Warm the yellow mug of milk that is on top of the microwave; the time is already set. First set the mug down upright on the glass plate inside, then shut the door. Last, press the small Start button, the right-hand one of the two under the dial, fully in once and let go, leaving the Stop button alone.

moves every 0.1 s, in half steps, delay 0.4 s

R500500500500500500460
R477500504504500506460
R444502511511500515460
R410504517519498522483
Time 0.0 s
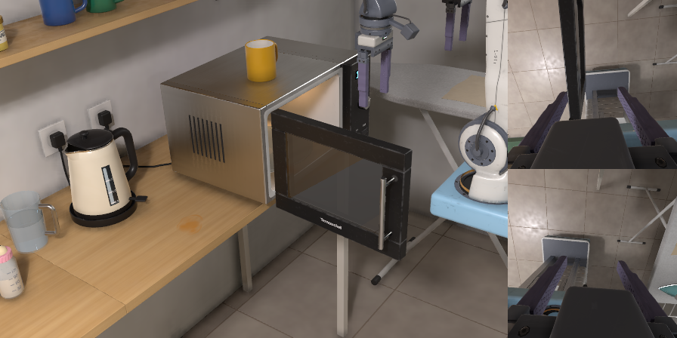C529 R626636651500600500562500578080e663555590 L559636570500600500562500578080e606555517

R387504521525498529500
R377504523526498532500
R373504524527500536500
R373504524527498536500
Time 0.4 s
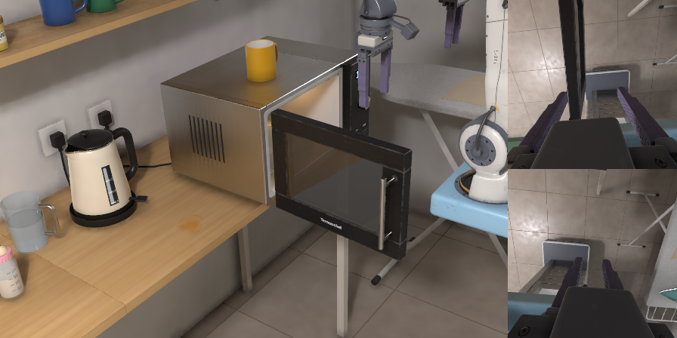C529 R619637652494600504562500578025e663555591 L559636570500600500562500578080e606555517

R374502522527498536500
R374500522527498536500
R374500522526498538500
R372500521526498538500
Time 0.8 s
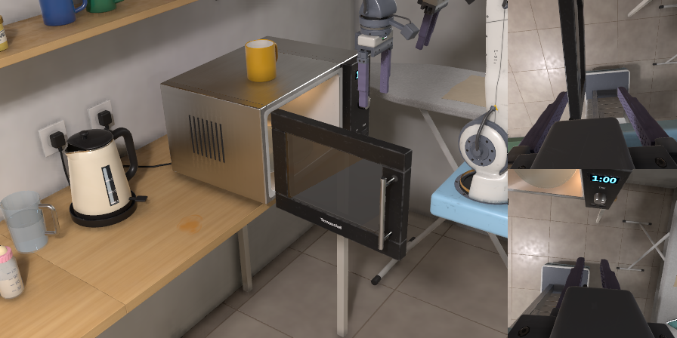C529 R600637656477596518562499579025e661555592 L559636570500600500562500578080e606555517

R372500519524496537500
R372500519524496537500
R372500519524496539500
R372500521524496539500
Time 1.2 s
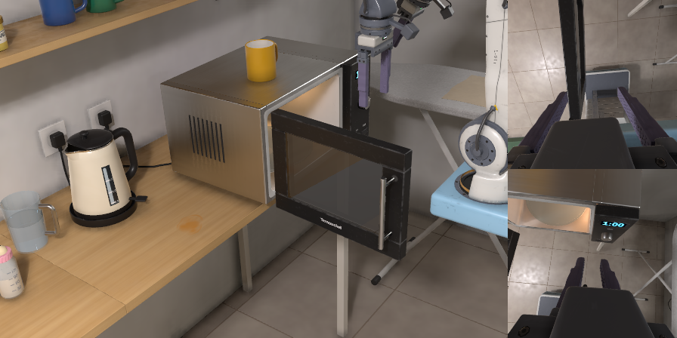C529 R580638659460586531561500579025e657556595 L559636570500600500562500578080e606555517

R371500519521494540500
R369496518522496538500
R369494516521496536500
R371490519520502531500
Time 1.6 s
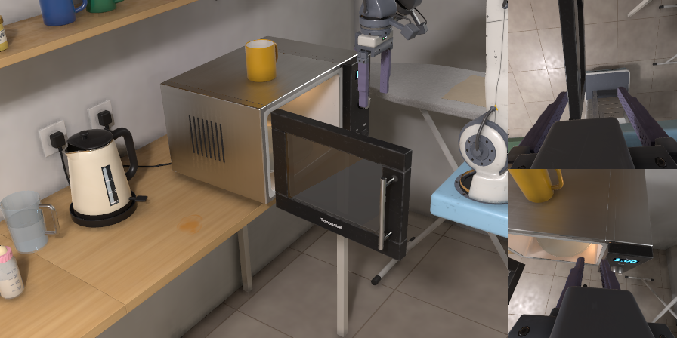C529 R560638663443572540559502581025e649557599 L559636570500600500562500578080e606555516

R372486521520506527500
R379486520517510522500
R388490517515512517500
R416496513
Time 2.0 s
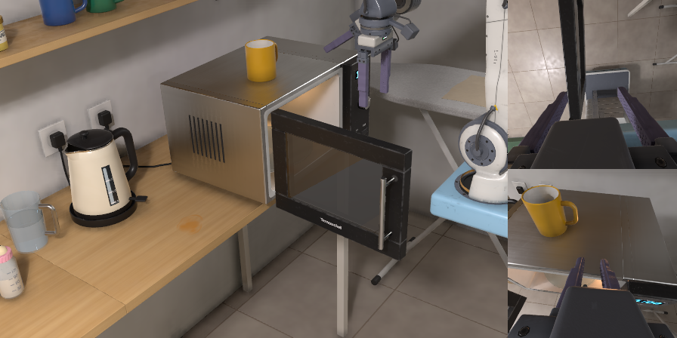C529 R539637665430555545557504582025e637562605 L559636570500600500562500578080e606555516

R448498506
hold
hold
hold
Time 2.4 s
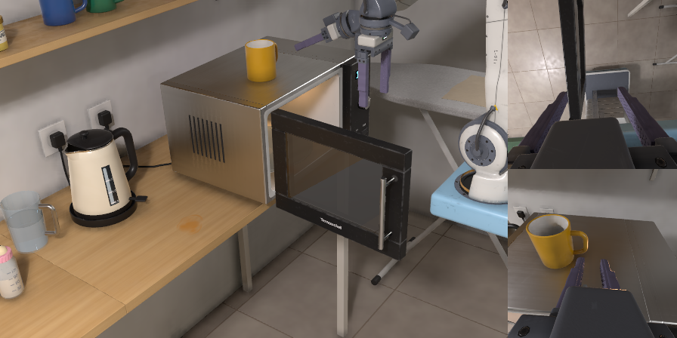C529 R521636668428544553561504579025e624569608 L559636570500600500562500578080e606555516

hold
R480508512
R464516522500498500500
R449526532
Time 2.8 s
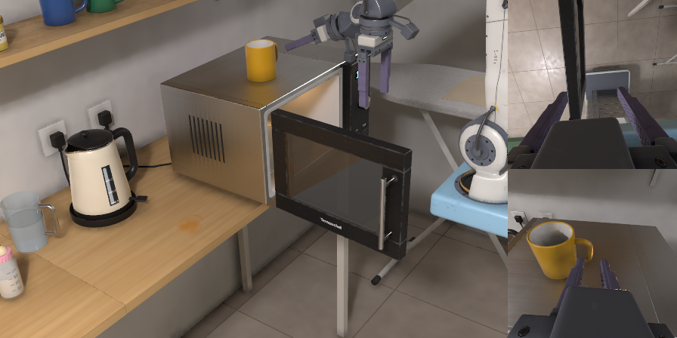C529 R519636668428543554561503579025e622570608 L559636570500600500562500578080e606555517

R448528534
R456524530
R467518526
R476514519
R482510514
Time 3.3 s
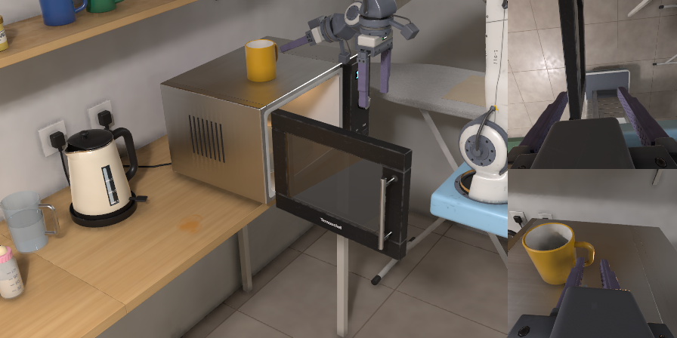C529 R513638672427543554561503579025e616575611 L559636570500600500562500578080e606555517

hold
hold
R497500501
R498498499500500500475
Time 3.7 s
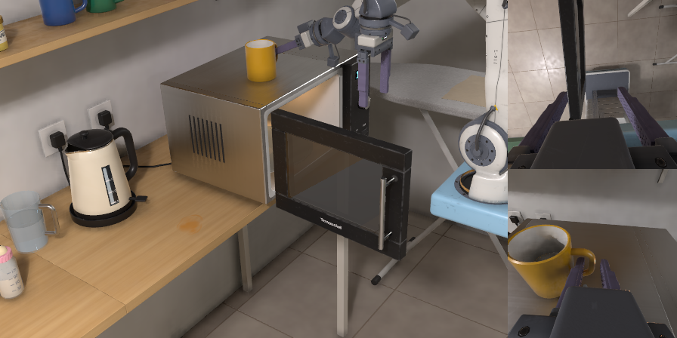C529 R508641676427543554561503579025e612579614 L559636570500600500562500578080e606555516

R498500499
hold
hold
R500498500
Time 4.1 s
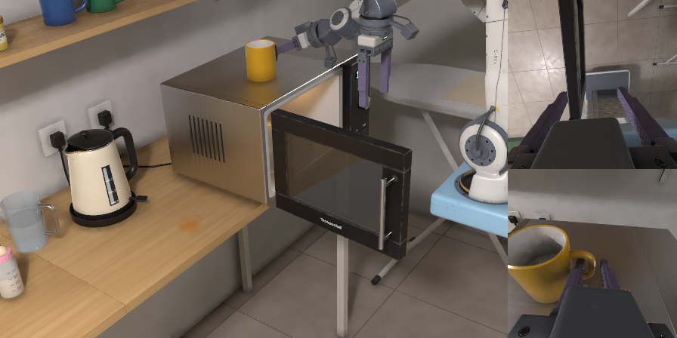C529 R507642676427543554561503579025e611580614 L559636570500600500562500578080e606555517

R500492500
R500484500
R506472496
R512460492
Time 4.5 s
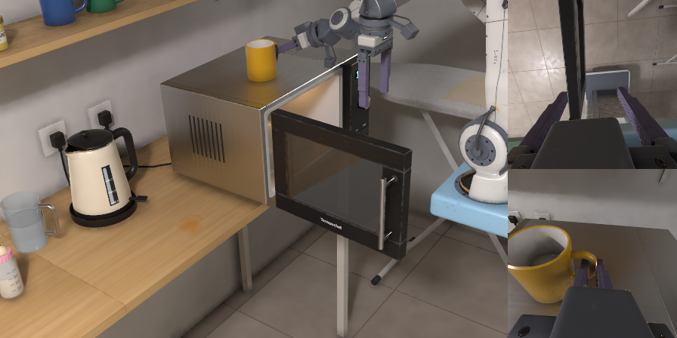C529 R507642676427543554561503579010e611580614 L559636570500600500562500578080e606555517

R510464491
R507476494499500504500
hold
hold
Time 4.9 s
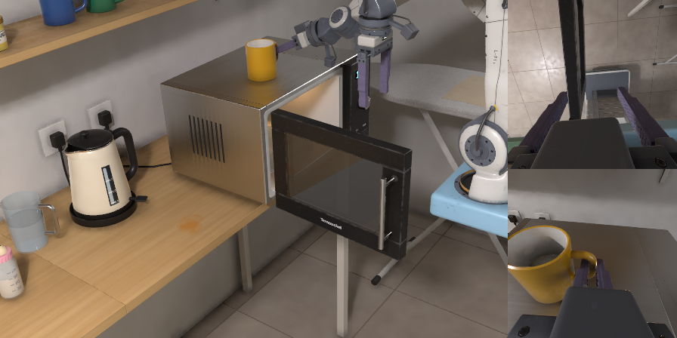C529 R507640676428543554561502580010e613579613 L559636570500600500562500578080e606555517

hold
hold
hold
hold
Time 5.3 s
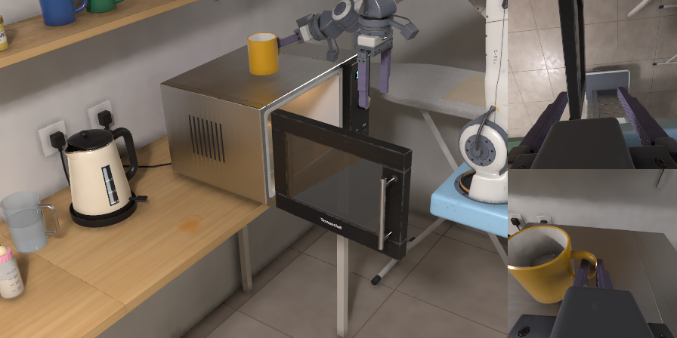C529 R508637675427542554560503580010e614577612 L559636570500600500562500578080e606555517

hold
R499494497
hold
hold
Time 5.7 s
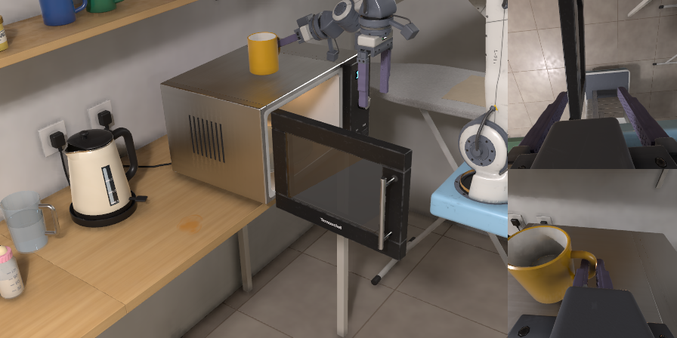C529 R508637675427542554561503580010e614577612 L559636570500600500562500578080e606555517

hold
hold
R516492487
R537490471
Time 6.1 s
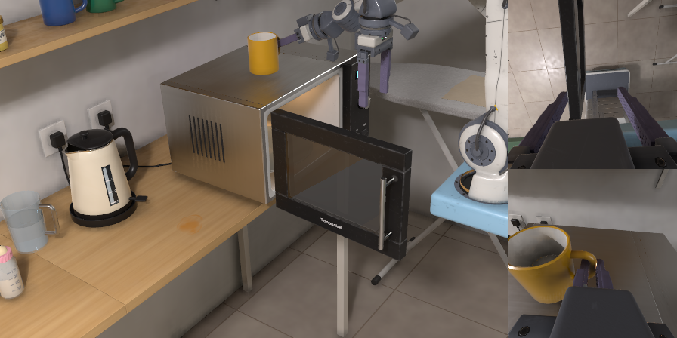C529 R508636675427542554561503580010e614577612 L559636570500600500562500578080e606555517

R564484450499504502500
R587484435
R602486424497506501500
R611490418497506501500
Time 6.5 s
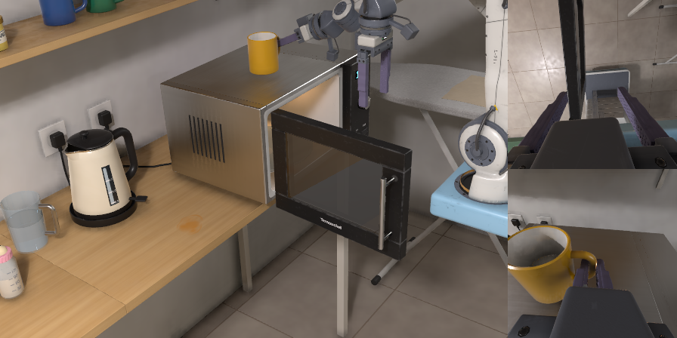C529 R509636675427542554561503580010e616575611 L559636570500600500562500578080e606555517

R614496415497506501500
R614506415499506502500
R611528418499506502500
R603552426499506502500
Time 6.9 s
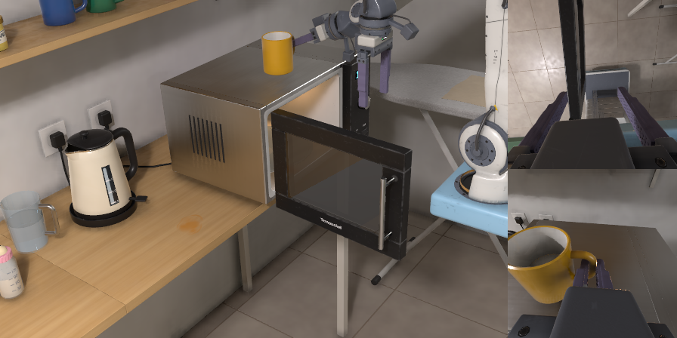C529 R522634665428542555562503578010e627566604 L559636570500600500562500578080e606555517

R587582441498506499500
R566606457
R542626473498504499500
R521636489
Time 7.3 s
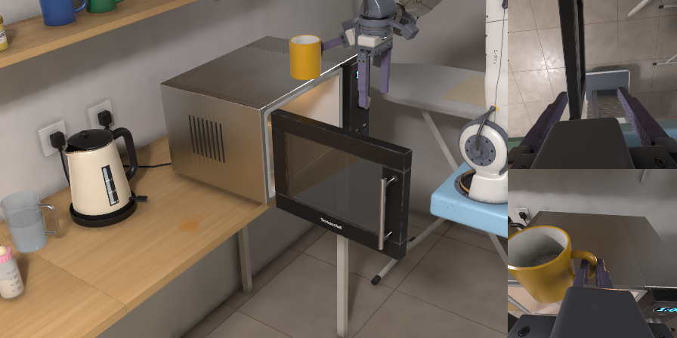C529 R540636652429542557564504576010e638560597 L559636570500600500562500578080e606555517

R502638505
R485636518
R465626536
R446612552
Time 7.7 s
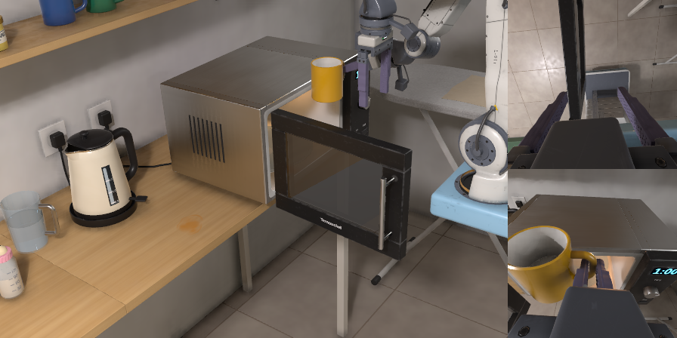C529 R550652645431542559566503575010e629564598 L559636570500600500562500578080e606555517

R429594567499498502500
R417578577499496502500
R408562583
R402550587497496501500
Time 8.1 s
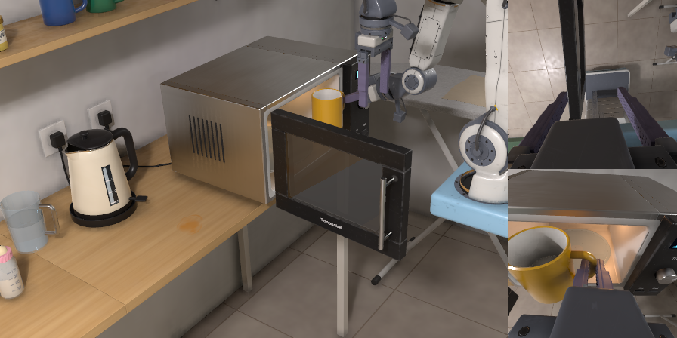C529 R547674648432542559567503574010e610578605 L559636570500600500562500578080e606555516

R399538590497496501500
R398530593497494501500
R398526593
R399524590499494502500
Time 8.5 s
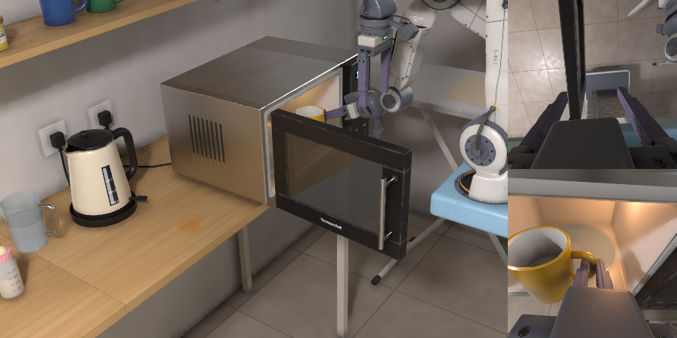C529 R534687660431542559566503575010e601592614 L559636570500600500562500578080e606555516

R412528578
R426528564
R448528546
R465524529499498502500
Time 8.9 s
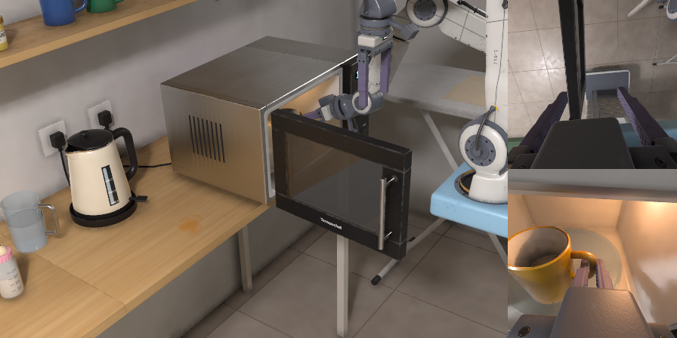C529 R518693675430543557564504577010e597605622 L559636570500600500562500578080e606555516

R479520515
R488516508
hold
R497504503
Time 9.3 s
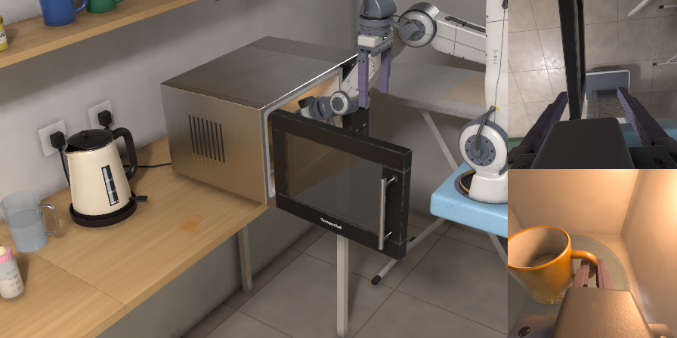C529 R507698685429543556563503577010e594617626 L559636570500600500562500578080e606555516

hold
hold
hold
R500500500500500500513 L479508477501492503460
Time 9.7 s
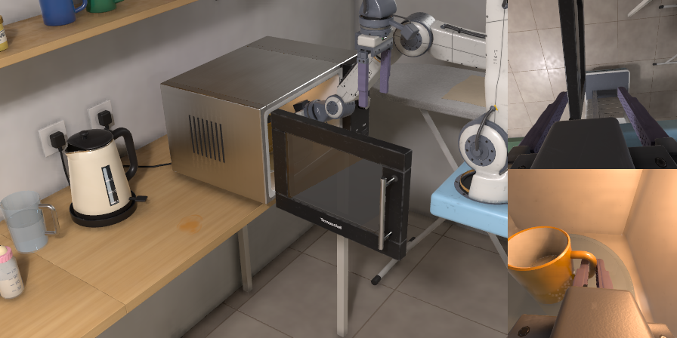C529 R505701686428542555563504578010e594620627 L559636570500600500562500578080e606555517

R503500499 L459518452502486505460
R512496492 L434528425504478506460
R524494481 L423532410503474508460
R541488466 L416532406505470508462
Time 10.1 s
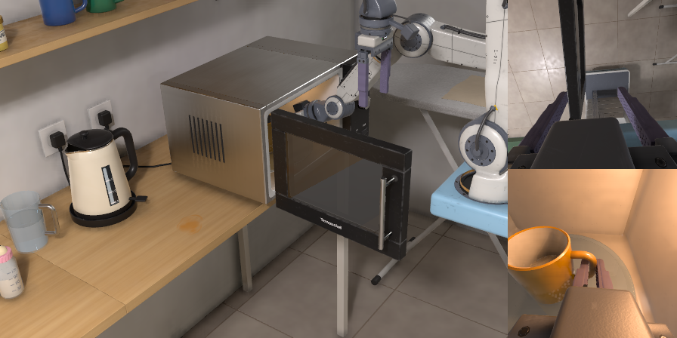C529 R504701686428542555562504578010e594620627 L559636570500600500562500578080e606555516

R557488453501500498500 L416534406505470510500
R579496440500502496500 L433558425505476508500
R598508430497504492500 L457586451
R612520427495508490500 L492602488500500504500
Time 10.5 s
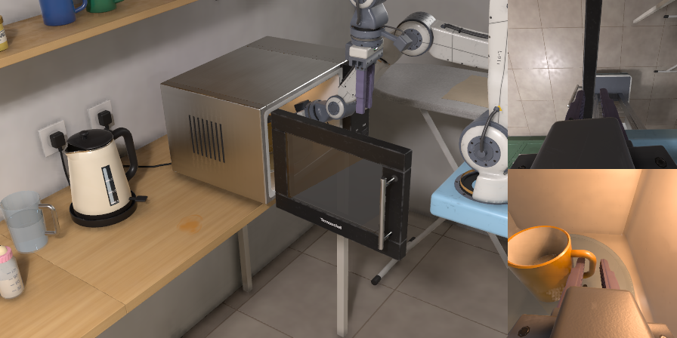C529 R507701685428542555562504578023e594617626 L550641559497600502553500585000e607555516

R622524429496508488476 L521598517499512504500
R631528439497508486500 L540570535499520502500
R635528449497508486500 L546542541499524502500
R638530463496506488500 L547518546500526500500
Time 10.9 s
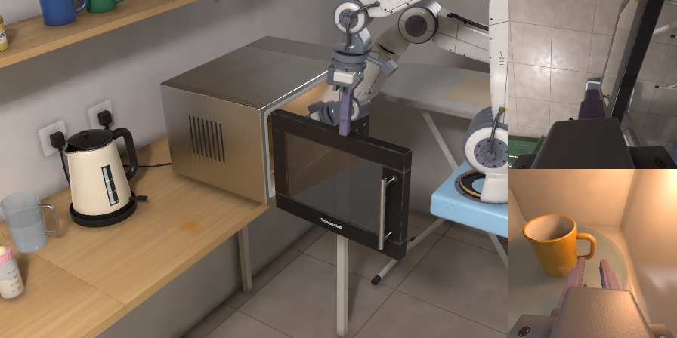C529 R519700676430544556563503577023e596607623 L540650548493600504542499591000e603555518

R640532477495504490500 L549506551502528501500
R640534498495502492500 L557502563502534501500
R638534519496500494500 L567500577502540501500
R633532538496498494500 L571500594502546501500
